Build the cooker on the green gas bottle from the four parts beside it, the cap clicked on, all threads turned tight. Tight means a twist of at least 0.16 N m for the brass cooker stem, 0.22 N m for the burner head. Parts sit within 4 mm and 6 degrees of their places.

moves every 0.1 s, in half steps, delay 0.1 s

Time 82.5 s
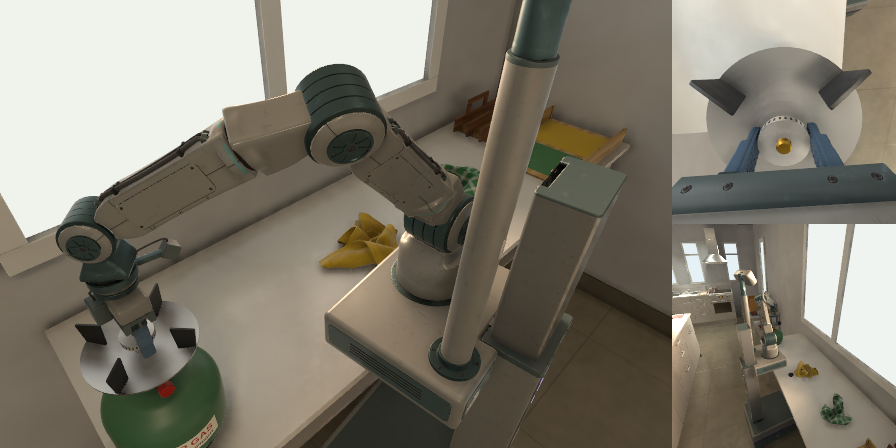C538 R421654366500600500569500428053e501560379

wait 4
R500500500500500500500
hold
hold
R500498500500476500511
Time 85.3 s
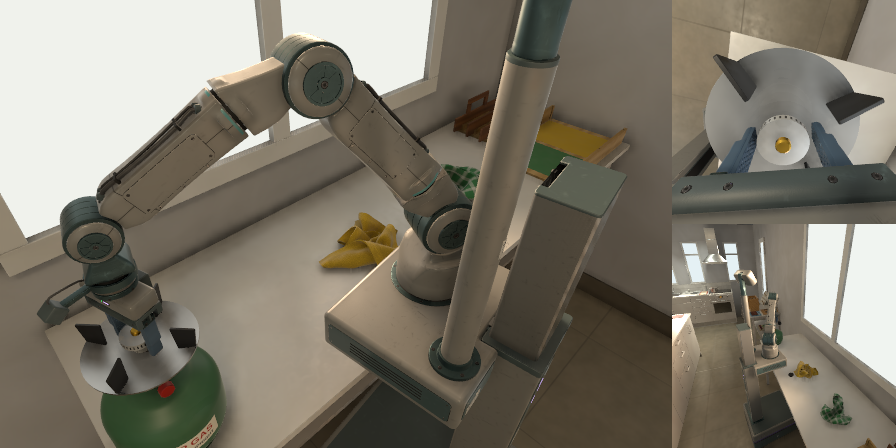C538 R421653366500600500408500539064e491557404

R501500502500392500500
R501500502500392500500
R502500499502390499500e490504519
R500500500502390499500
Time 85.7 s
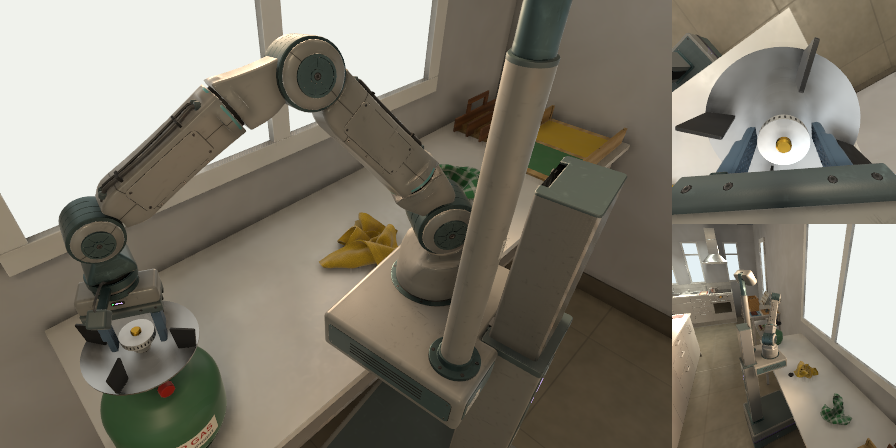C538 R421653366500600500407500462064e489558409

R500500500500394500500
R500500500500412500500
R501500502500436500476
R500500500500486500500
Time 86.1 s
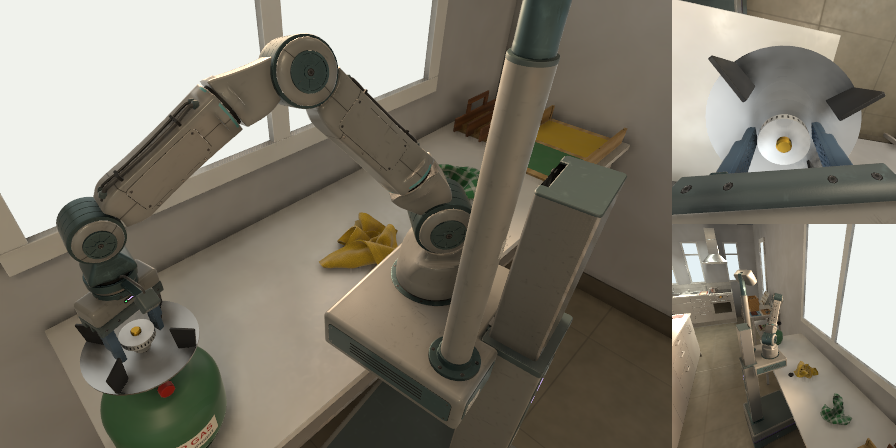C538 R421653366500600500453500412064e486559414

R500500500500536500500
R500500500500576500500
R500500500500598500500
R500500500498606501500
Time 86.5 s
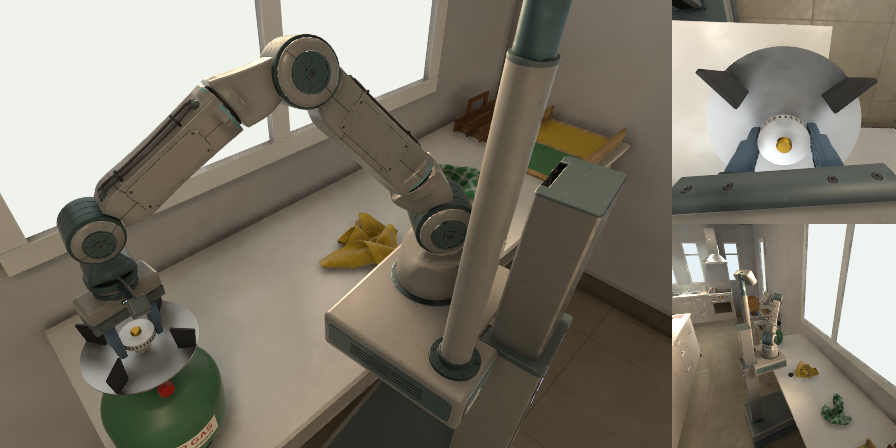C538 R421653366500600500429500430053e487559413

R500500500498608501500
R500500500500610500500
R500500500500610500500
R500500500498608501500
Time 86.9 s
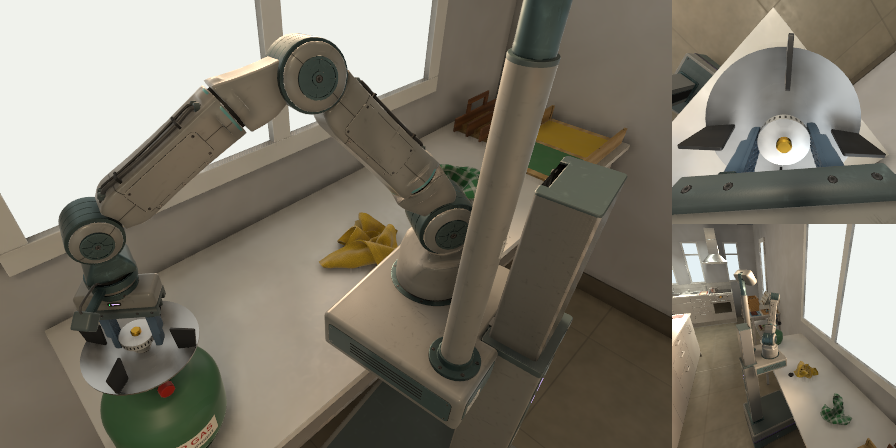C538 R421653366500600500400500501053e489557408

R499500498498608501500
R499500498498608501500
R499500498498608501500e514498469
R499500498498610501500
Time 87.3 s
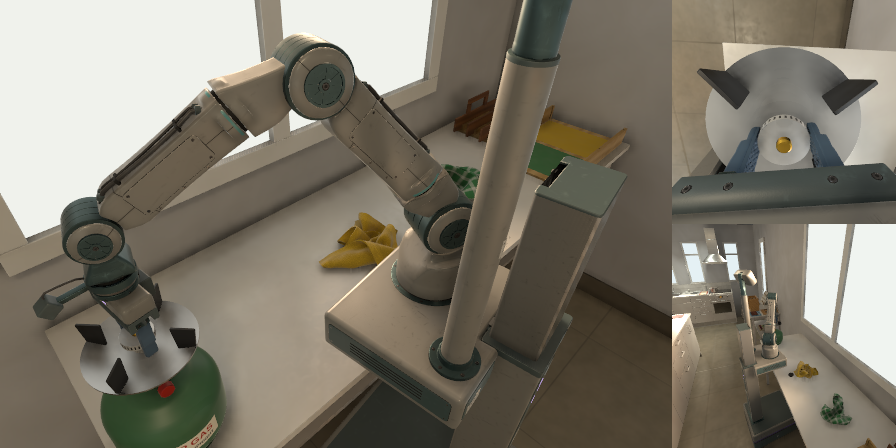C538 R421654366500600500429500570053e492556403

R499500498498610501500
R497500499498608501500
R497500499498608501500
R498498501498608501500
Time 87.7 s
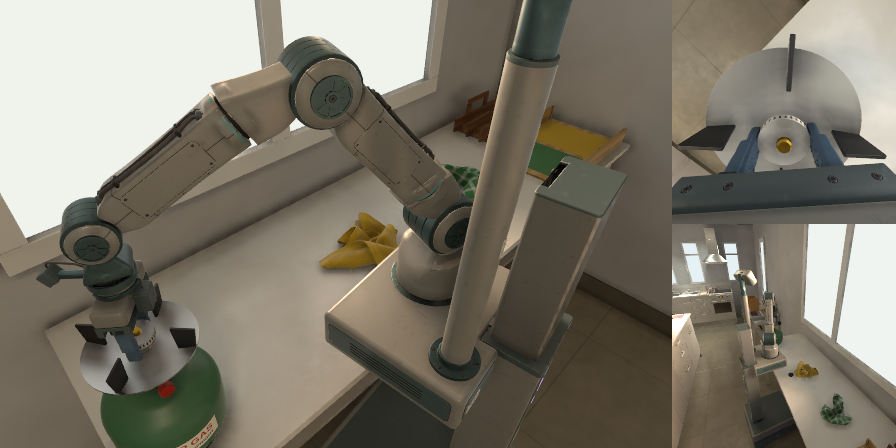C538 R421654366500600501500499600053e494556397

R499498498498608501500
R499498498498610501500
R499498498497610502500
R500498500497608502500
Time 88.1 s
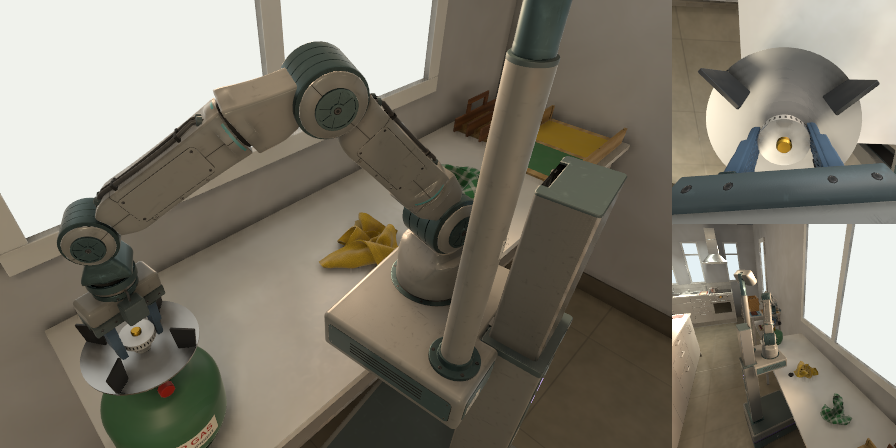C538 R421654366501600501571499571053e496557392

R500500500497608502500e514504469
R500500500499610503500
R500500500499610503500
R500500500499608503500
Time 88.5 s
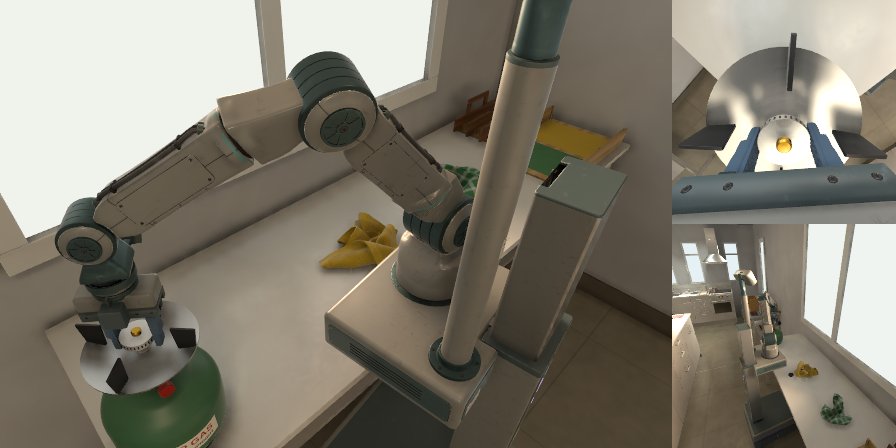C538 R421654366501600500600499500053e499558385

R500500500499608503500
R500500500499608503500
R500498500499606503500
R500498500501598502500
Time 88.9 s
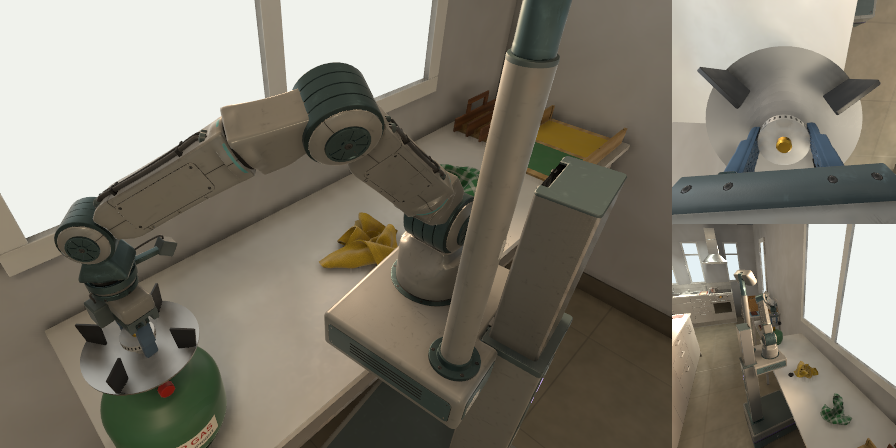C538 R421654366501600500571499430053e500560380

R500498500501582502500
R500498500501550502500
hold
hold
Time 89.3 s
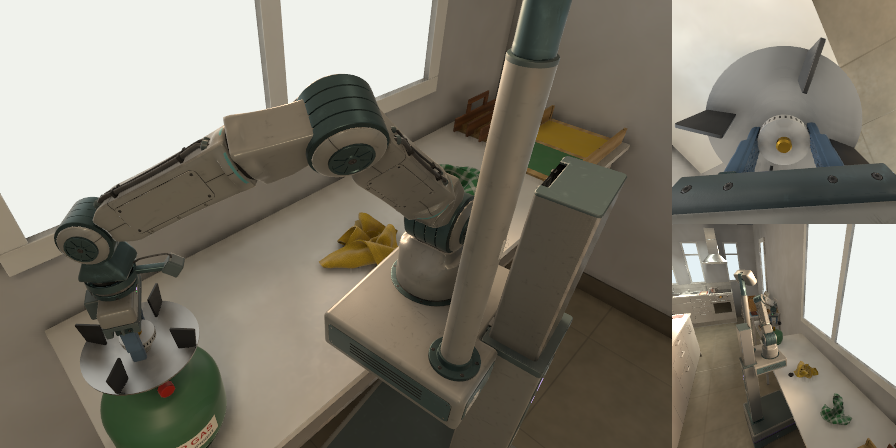C538 R421654366500600500530500405053e502562376

hold
R500498500501478502511
R500498500501452502500
R500500500501424502500
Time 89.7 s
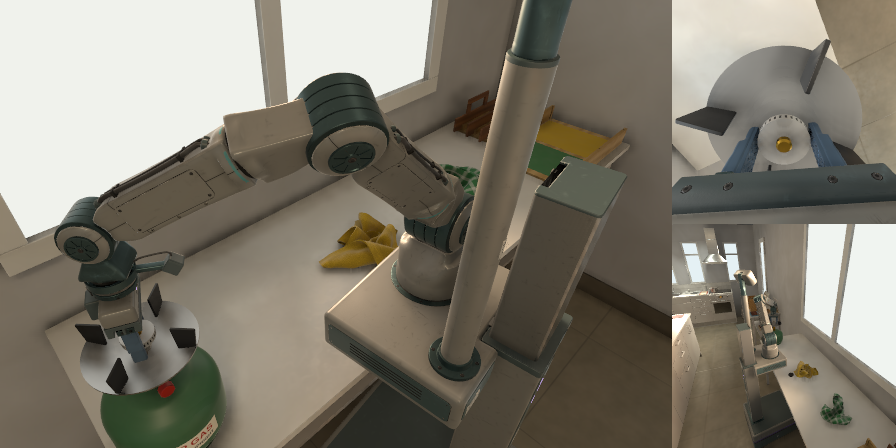C538 R421654366500600500540500408064e502561376

R500502500501404502500
R500500500500392500500
R501498502502390499500
R501500502503390501500
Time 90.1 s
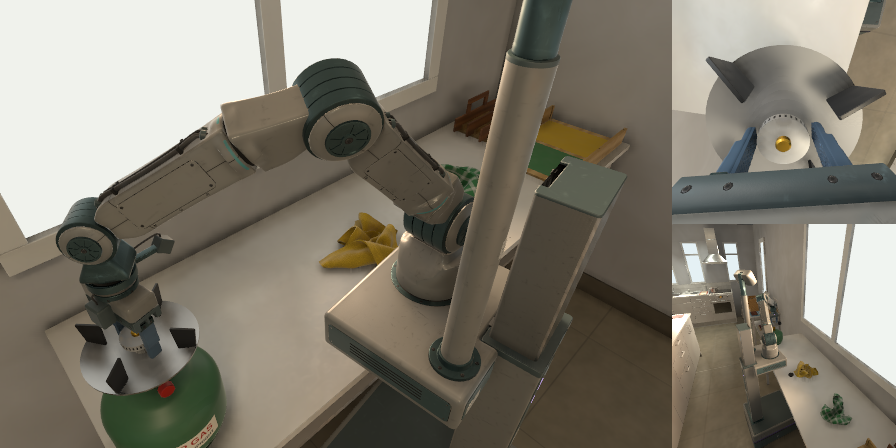C538 R421654366500600500589500455064e500559381

R500500500501390502500e492494523
R500500500500390500500
R501500502502390499500
R501500502502390499500
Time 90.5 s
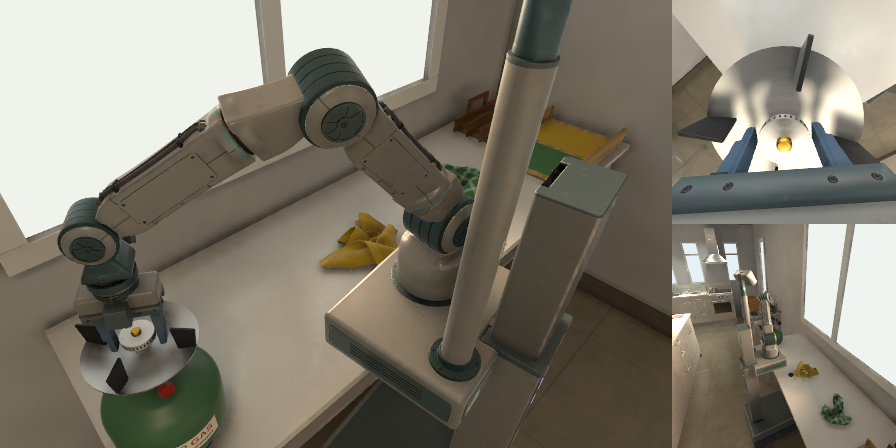C538 R421654366500600500595500532064e499558387

R500498500500390500500
R500498500500390500500
R500500500500392500500
R500500500502392499500
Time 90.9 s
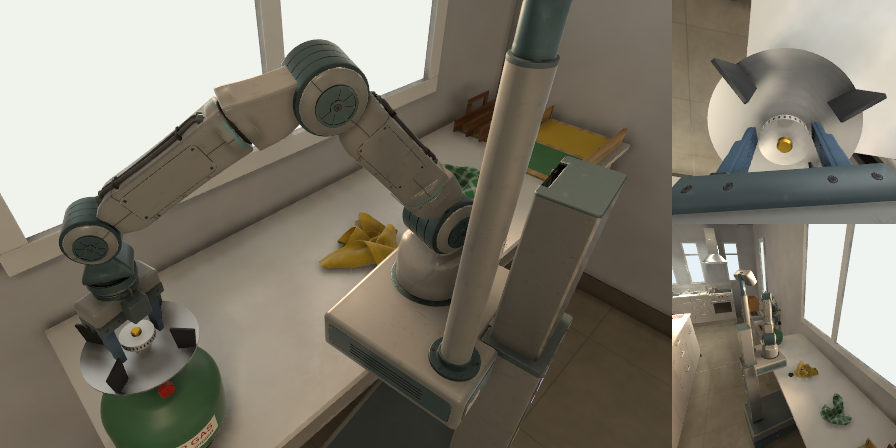C538 R421654366500600500544500590064e496557393

R500500500502390499500
R501500502500390500500
R501500502500390500500
R501500502500390500500e490500519
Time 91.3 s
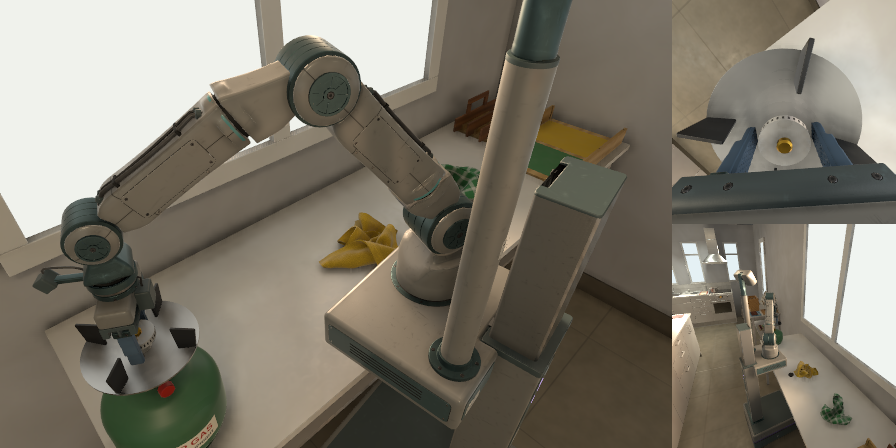C538 R421654366500600500467500594064e494556398

R500500500502390499500
R500500500501390502500
R500500500500390500500
R501500502500390500500
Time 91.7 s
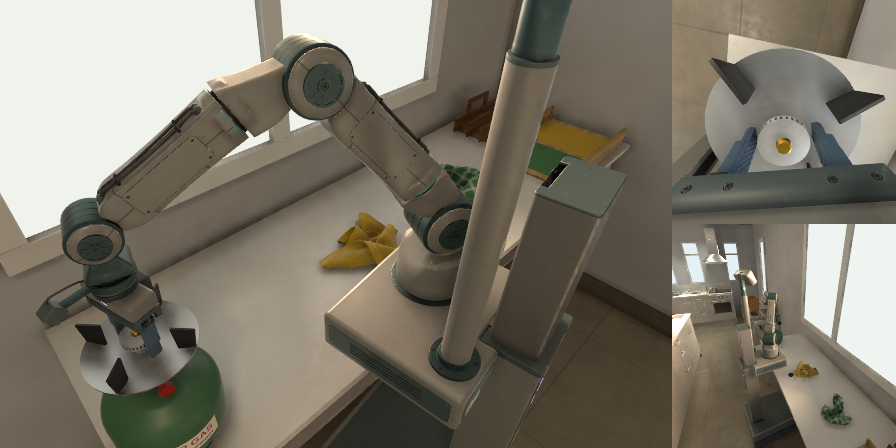C538 R421654366500600500410500543064e492557403

R500500500502390499500
R500500500501392502500
R500500500500392500500
R501500502502390499500
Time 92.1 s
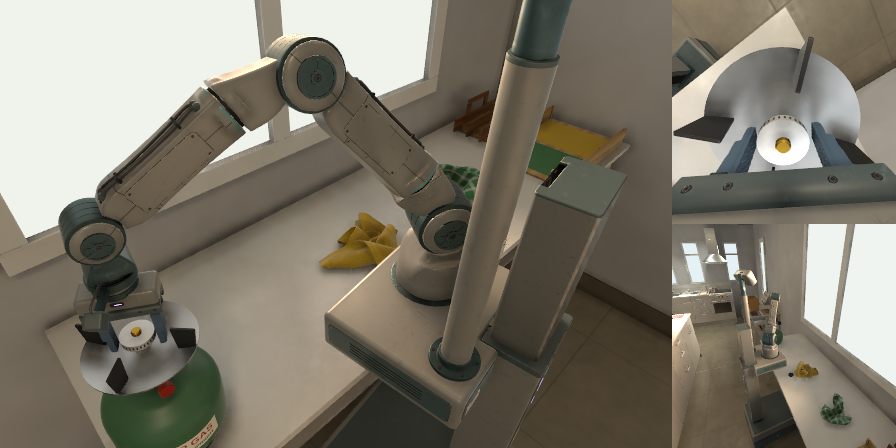C538 R421654366500600500406500466064e489557409

R500500500502392499500
R500500500500410500500
R500500500500436500476
R500500500500486500500
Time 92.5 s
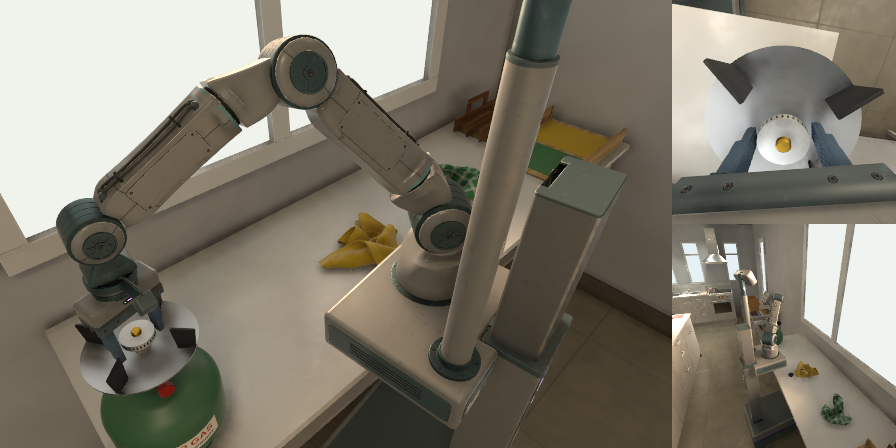C538 R421654366500600500450500413064e486559414

R502500499498536501500
R502500499498576501500
R502500499500598500500
R502500499498608501500e516490468
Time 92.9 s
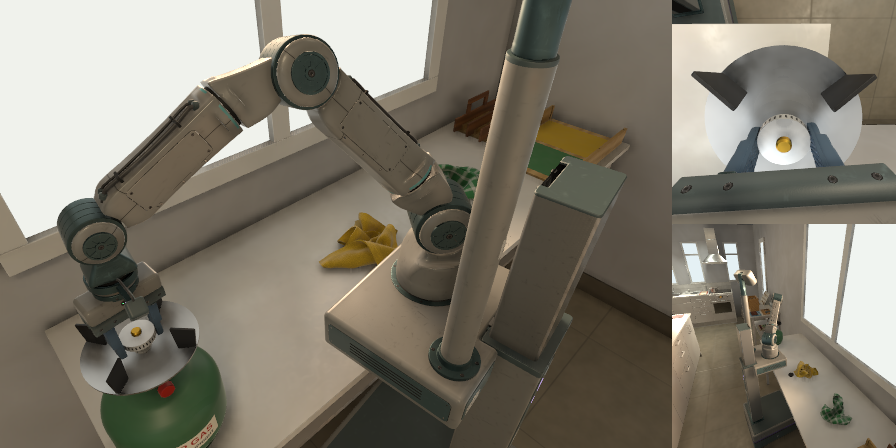C538 R421654366500600500427500432053e487559413

R500500500498610501500
R499500498498608501500
R499500498498608501500
R499500498498608501500
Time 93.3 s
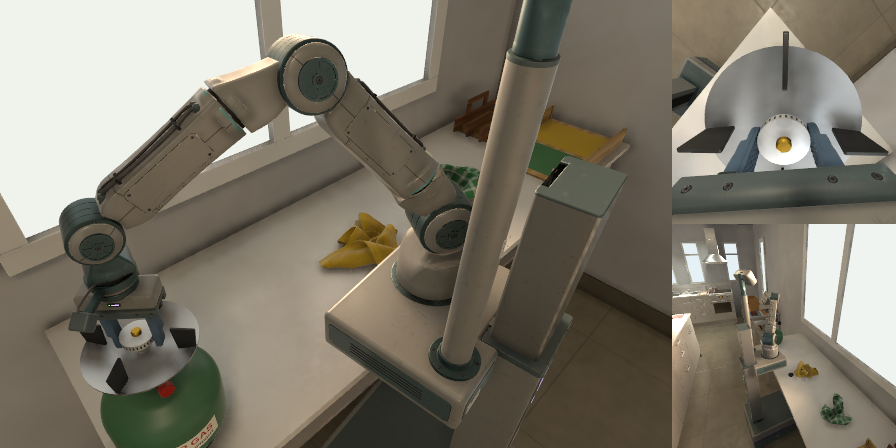C538 R421654366501600500400501504053e489557407

R499500498499608503500
R499498498499610503500
R497498499498610501500
R497498499498608501500
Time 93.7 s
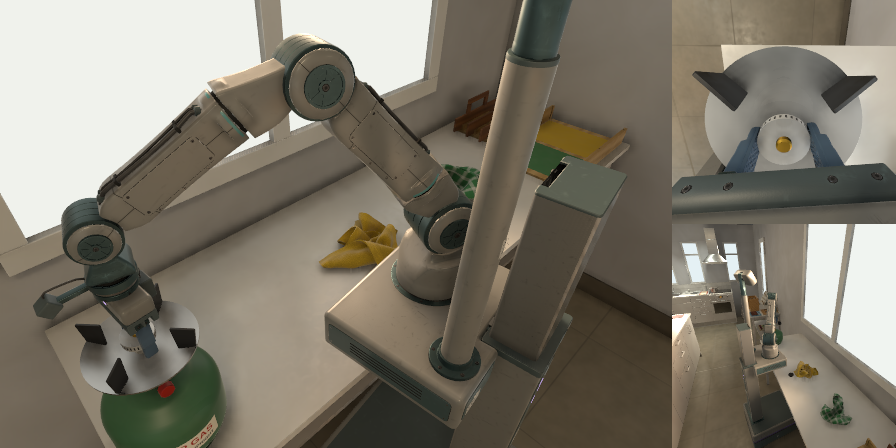C538 R421654366501600500432500573053e492557402

R497498499498608501500
R497498499498610501500e514500469
R497498499498610501500
R497498499498608501500
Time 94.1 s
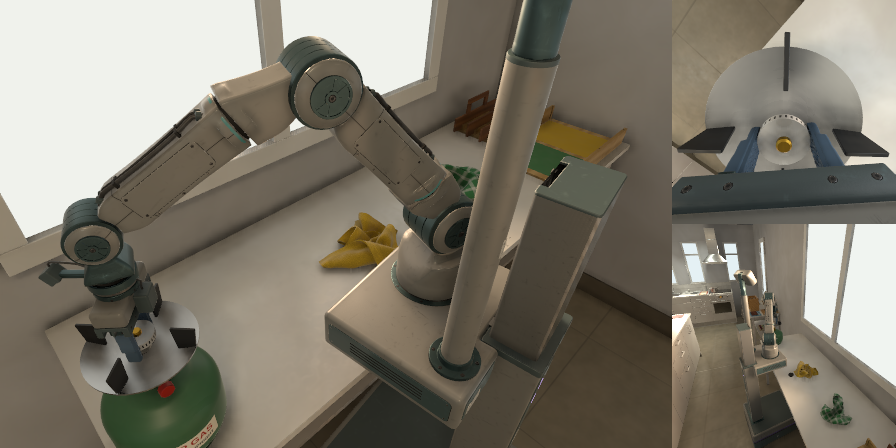C538 R421654366501600500504500600053e494556397

R497498499498608501500
R497498499498608501500
R497498499498610501500
R498498501498610501500
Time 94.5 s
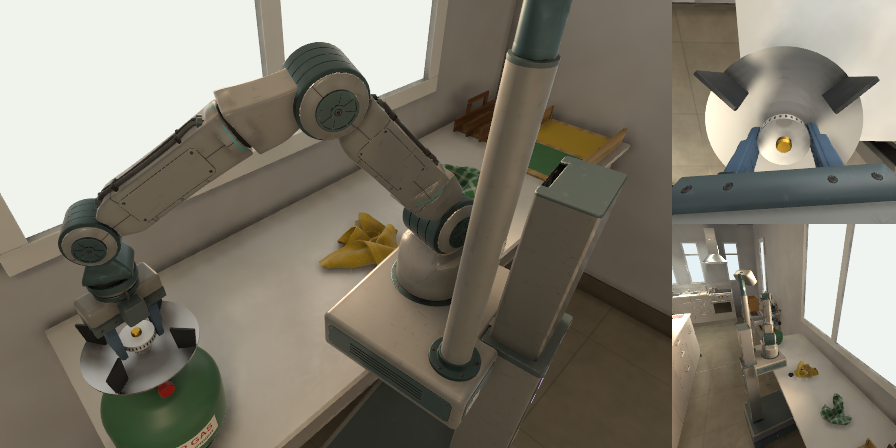C538 R421654366501600500573499569053e496557391

R498498501499608503500
R498498501499608503500
R498498501498608501500
R498498501498610501500e513508467
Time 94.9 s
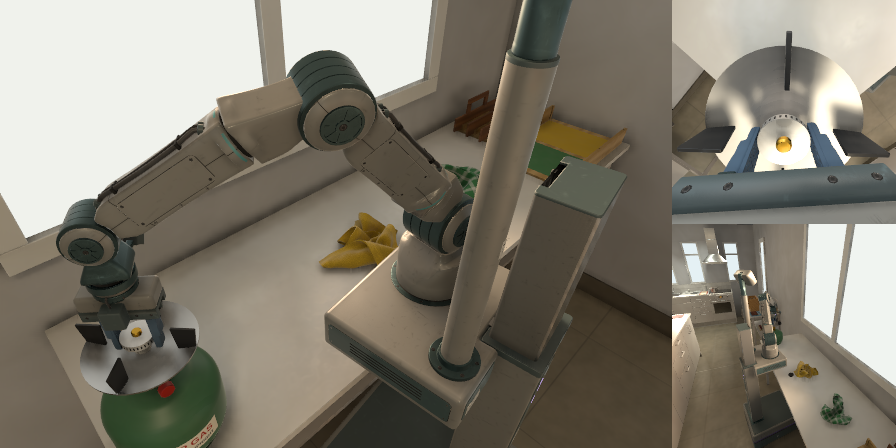C538 R421654366501600500600499497053e498558386

R500498500499610503500
R500498500501608502500
R500498500500606500500
R501498502500598500500
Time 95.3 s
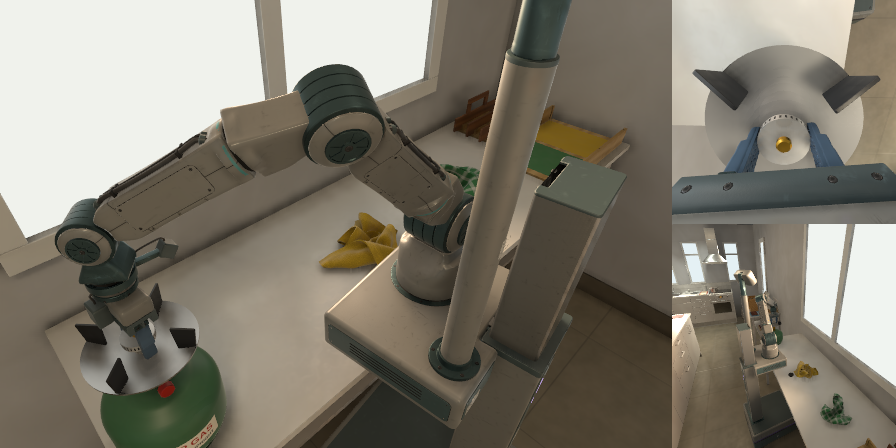C538 R421654366501600500569500427053e501560379

R500498500500582500500
R500498500500550500500
hold
hold
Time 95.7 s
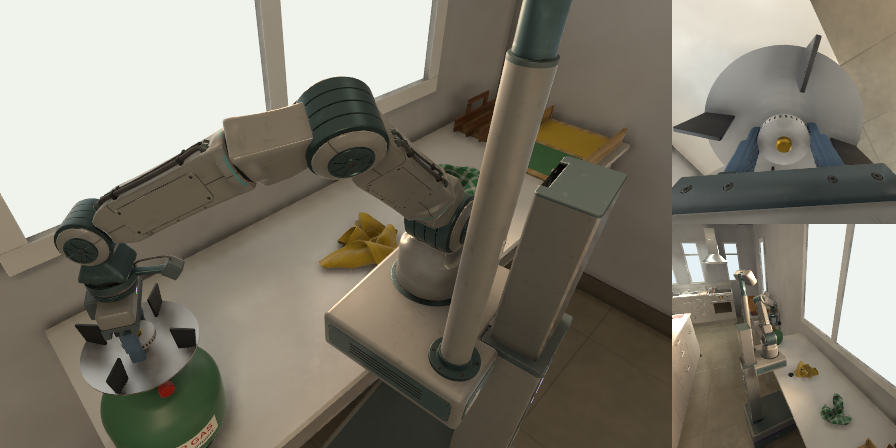C538 R421654366500600500527500404053e502562375

hold
hold
R502498499500478500511
R502498499501452502500
R501498502501424502500
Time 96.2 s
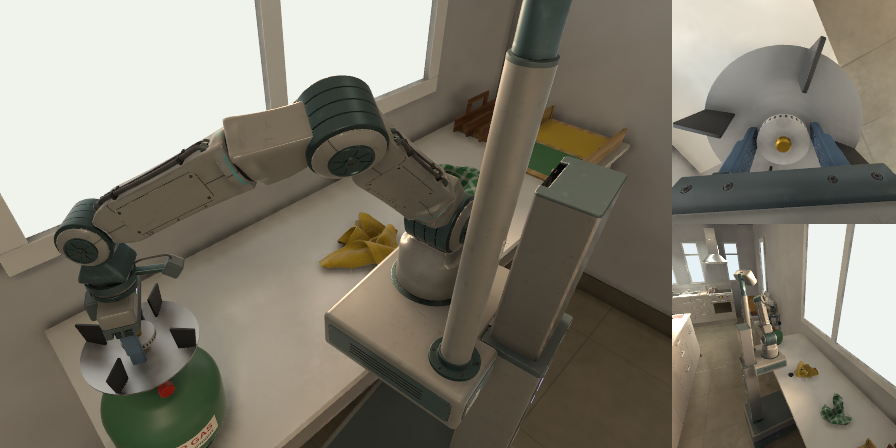C538 R421654366500600500536500407064e502562375

R499500503500402500500
R499502503500392500500
R500500500500390500500
R503498501500390500500
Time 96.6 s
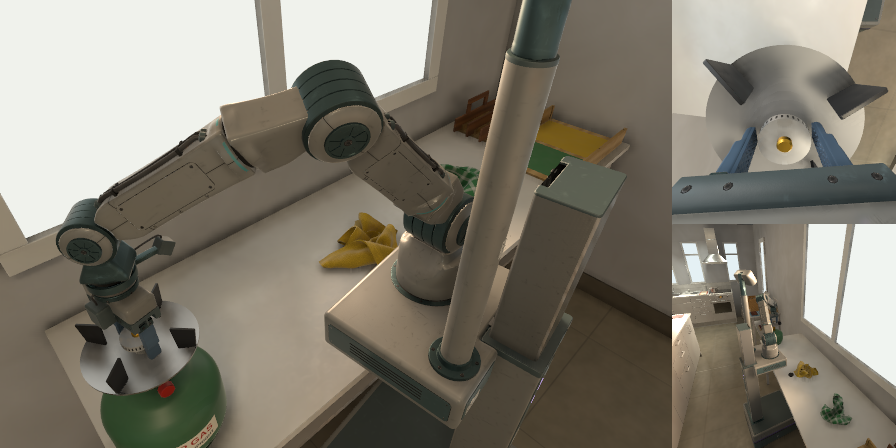C538 R421654366500600500588500452064e500559381

R501500502502390499500
R501500502503390501500
R500500500500390500500e491496521
R500498500500390500500
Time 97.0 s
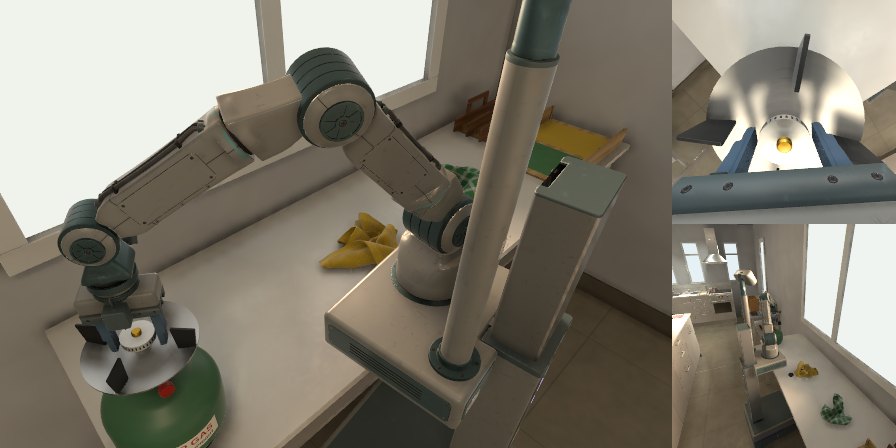C538 R421654366500600500596500529064e498558387

R500500500500390500500
R500500500500388500500
R501500502502390499500
R500500500503390501500
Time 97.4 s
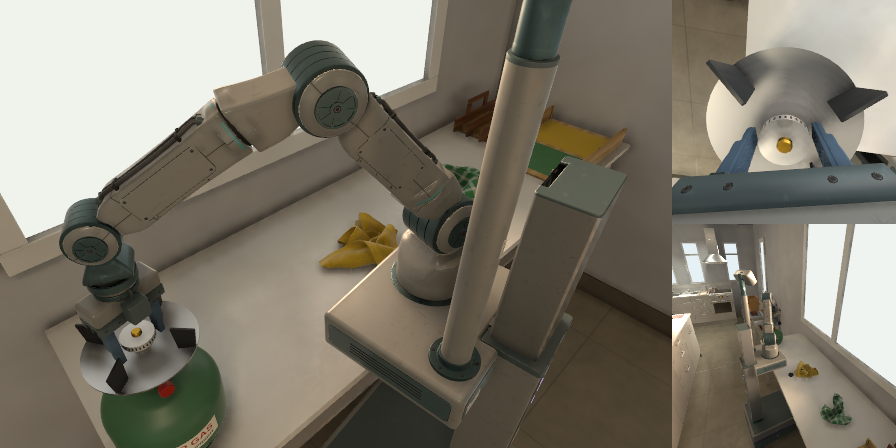C538 R421654366500600500546500589064e496557392

R500500500501390502500
R500498500500390500500
R501500502502390499500
R500500500502390499500
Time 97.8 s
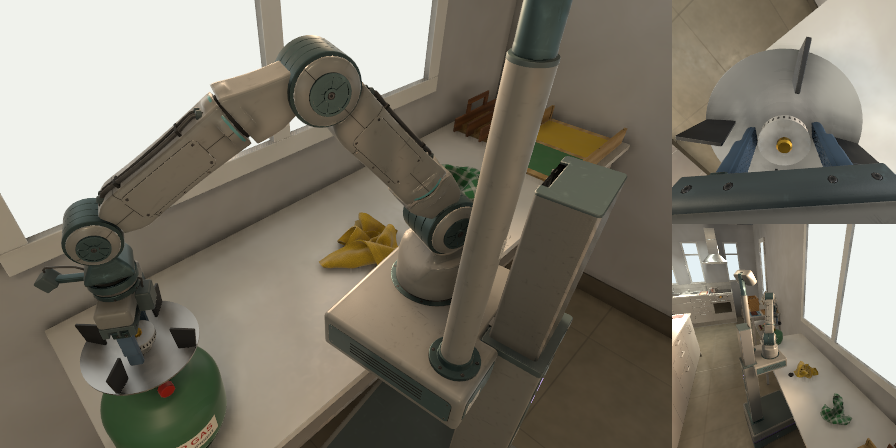C538 R421654366500600500469500595064e494556398

R500500500500390500500
R501500502500390500500
R501500502500388500500
R500500500502388499500e490504519
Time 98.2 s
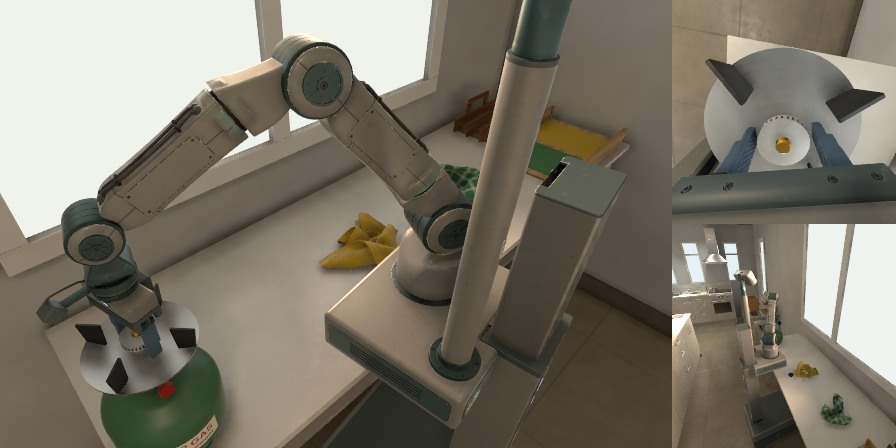C538 R421654366500600500410500544064e491557404

R500500500503390501500
R500500500501390502500
R501500502500390500500
R499500503502390499500
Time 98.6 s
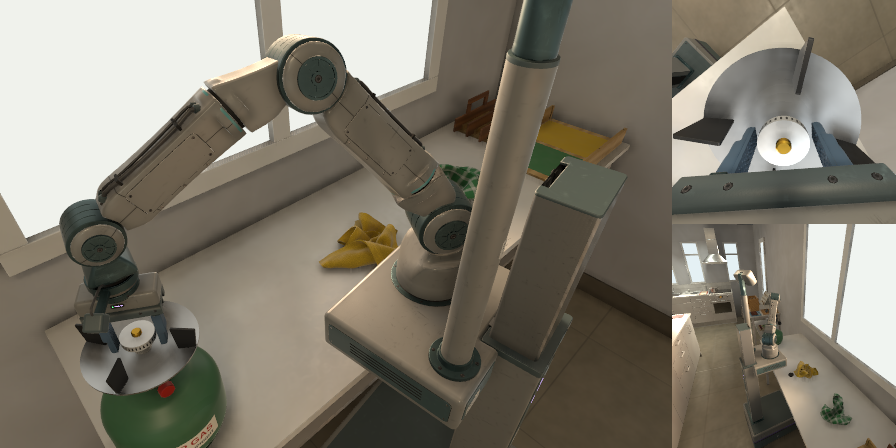C538 R421654366500600500406500467064e489557408

R500500500502394499500
R502500499500410500500
R500500500500436500476
R500500500500486500500
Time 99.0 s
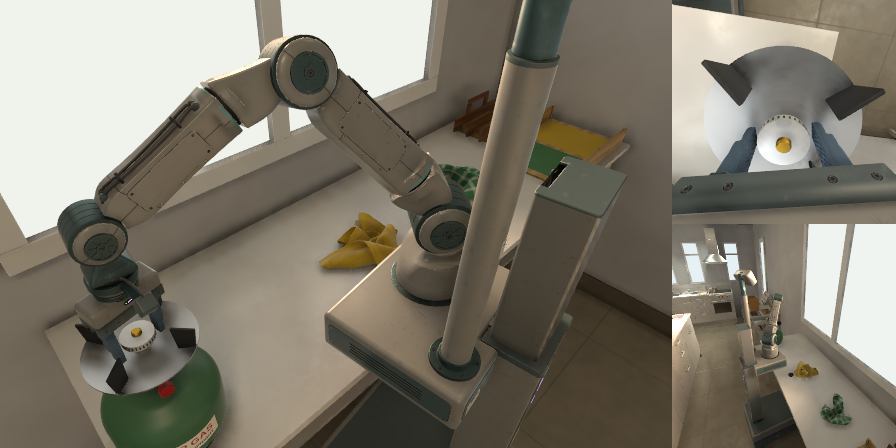C538 R421654366500600500449500414064e486559414

R500500500500534500500
R500500500498574501500
R500500500498598501500
R500500500498608501500
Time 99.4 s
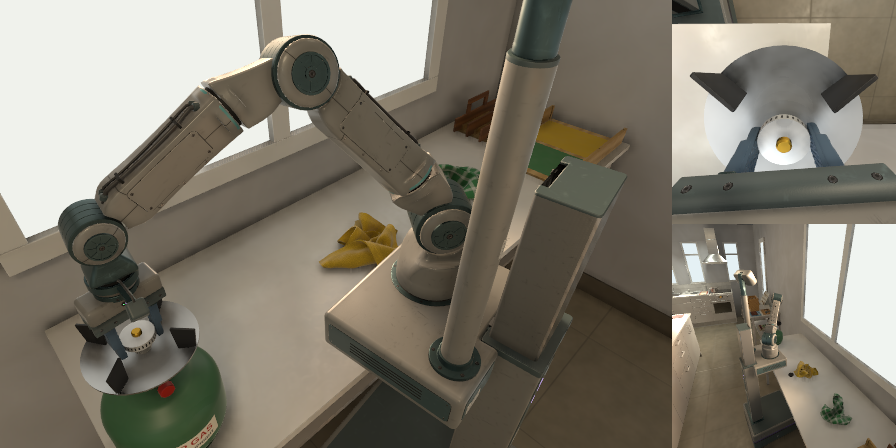C538 R421654366500600500426500433053e487559413

R500500500498610501500
R499500498498608501500
R499500498498608501500
R499500498498608501500e514494469
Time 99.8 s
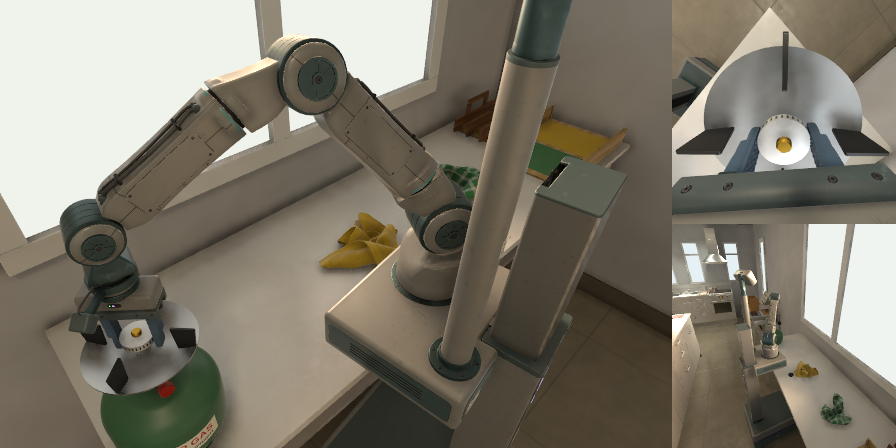C538 R421654366500600500400500504053e489557408

R499500498498610501500
R499500498498610501500
R499500498498608501500
R499500498498608501500
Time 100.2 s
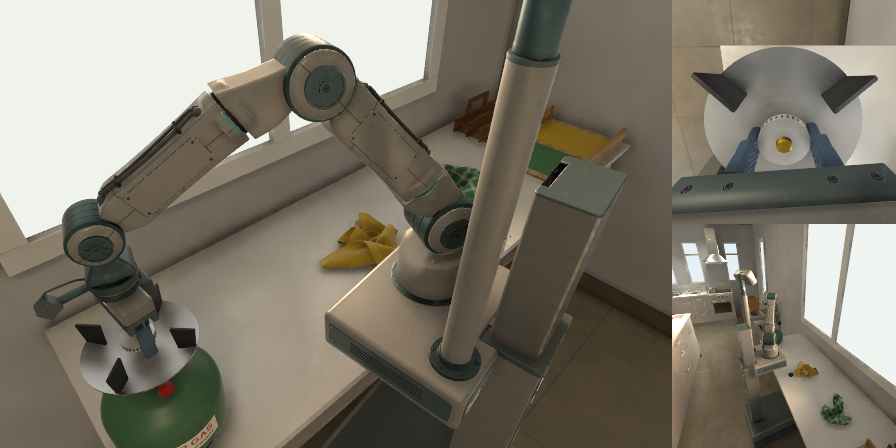C538 R421654366500600500433500574053e492557402

R497500499498608501500
R497500499498610501500
R497500499498610501500
R497500499498608501500
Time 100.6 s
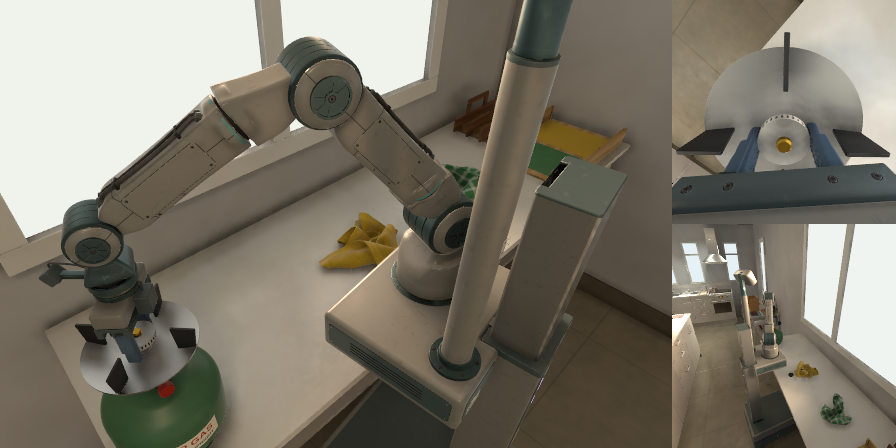C538 R421654366500600501504499600053e494557397

R497500499498608501500
R497500499497608502500e515502470
R497500499497610502500
R497500499497610502500
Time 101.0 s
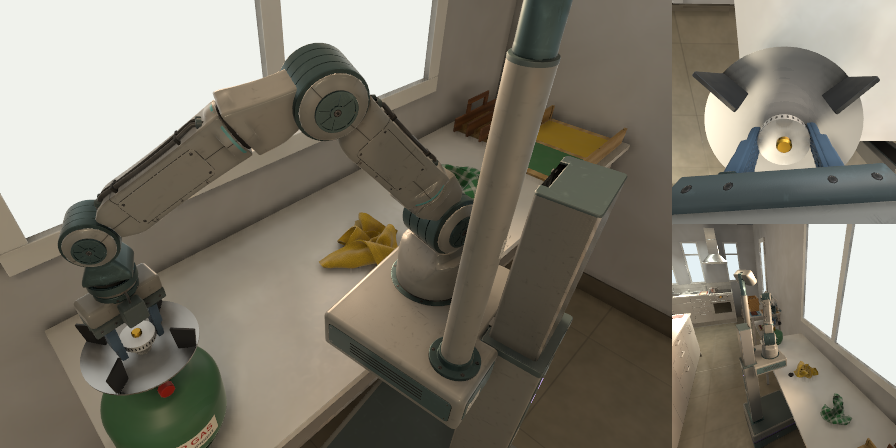C538 R421654366501600501573499568053e496557391

R498500501498608504500
R498500501499608503500
R498500501499608503500
R500500500499608503500
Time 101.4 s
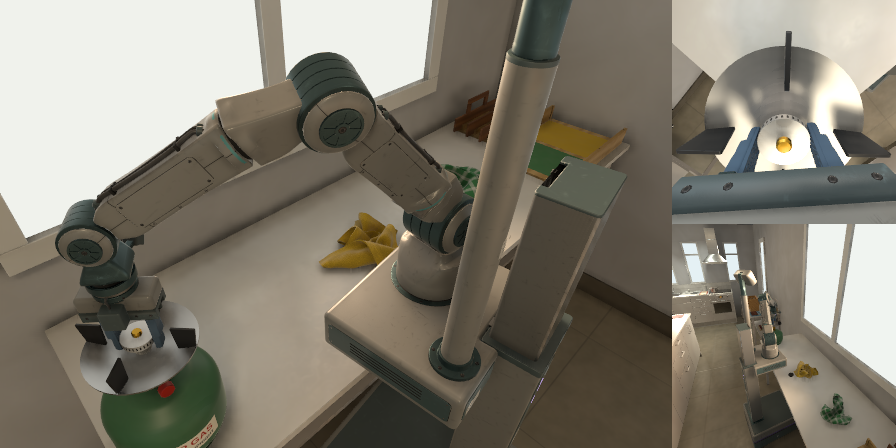C538 R421655366501600500600499496053e498559385

R500500500499608503500
R500500500499610503500
R500500500499608503500
R500500500501598502500
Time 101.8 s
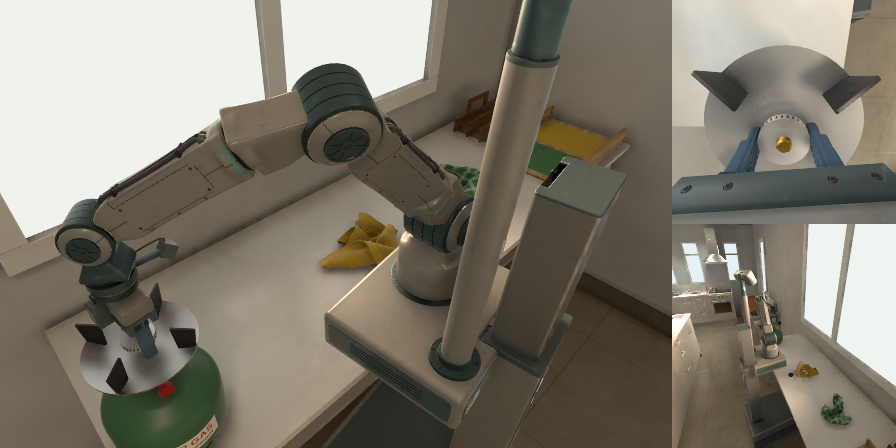C538 R421655366501600500568499427053e500560380

R500500500501582502500e511512471
R500500500501550502500
hold
hold
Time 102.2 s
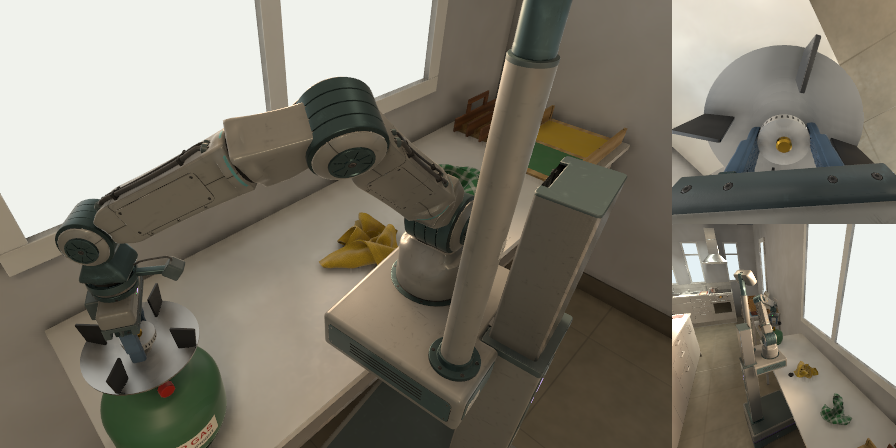C538 R421655366500600500526500403053e502562375

hold
R500498500501478502511
R500498500501454502500
R502500499501426502500
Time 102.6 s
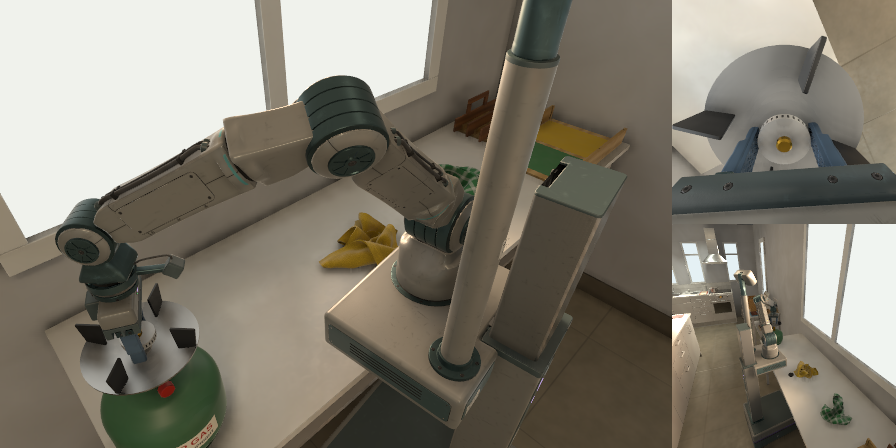C538 R421654366500600500536500407064e502562375

R501500502503406501500
R499500503502396499500
R499500503500396500500
R500500500500396500500
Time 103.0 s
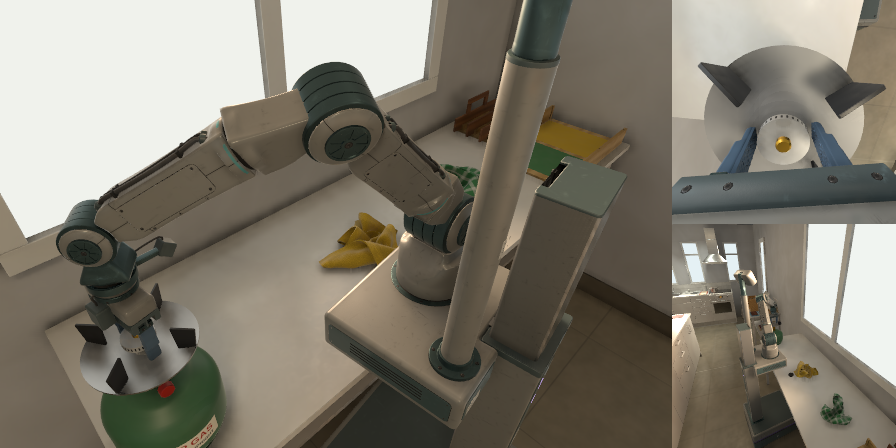C538 R421655366500600500586500449064e500560380

R500498500501394502500
R500498500501394502500
R501500502500394500500
R501500502502396499500e490496519
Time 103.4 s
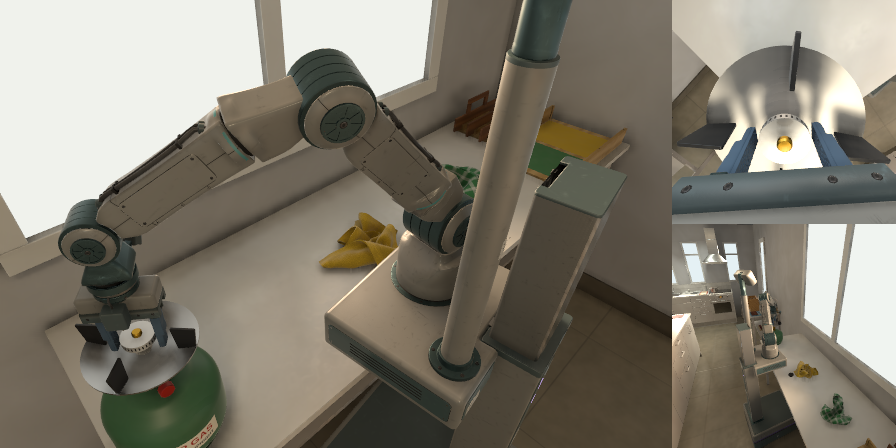C538 R421654366500600500598500522064e498558386

R500500500502396499500
R502500499500394500500
R499500503500394500500
R499500503500394500500
